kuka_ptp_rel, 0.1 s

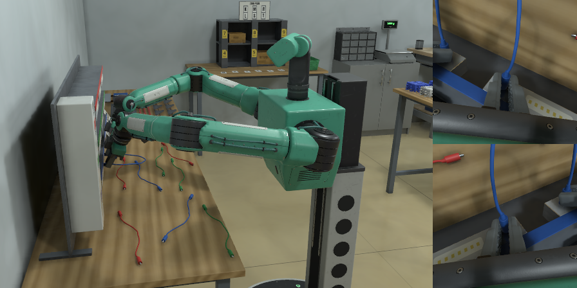R joints 107 52 -112 88 -73 51 -148, 725 -303 178, 38 35 -86, -4 93 36, 12. L joints 101 -2 -104 66 -91 52 -102, 721 -186 178, 40 -35 -85, -1 92 -38, 12. Torso joints 563. Base. Camera 632 1465 822, -18 -92 -33, -98 19 0

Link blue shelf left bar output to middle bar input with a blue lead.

R: GRIP(0.4)
L: GRIP(0.1)
